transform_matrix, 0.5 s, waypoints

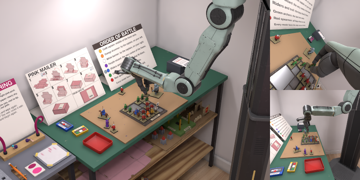R 409 -368 125, -21 1 -98, -41 -91 8, 1, tips 20 41 148, 22 69 150, 8 54 76, -13 51 68. Base. Camera 287 1518 1370, 8 -83 -55, -100 -9 -1
matrix: 0.889 -0.405 -0.215 0.409 -0.413 -0.910 0.009 -0.368 -0.199 0.081 -0.977 0.125; gripper: 0.001; thumb: 0.020 0.041 0.148; index: 0.022 0.069 0.150; middle: 0.008 0.054 0.076; ring: -0.013 0.051 0.068
base: 0.000 0.000 0.000

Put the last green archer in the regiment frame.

matrix: 0.703 -0.681 -0.202 0.430 -0.680 -0.728 0.086 -0.366 -0.206 0.077 -0.976 0.079; thumb: 0.021 0.050 0.145; index: 0.023 0.060 0.147; middle: 0.008 0.053 0.076
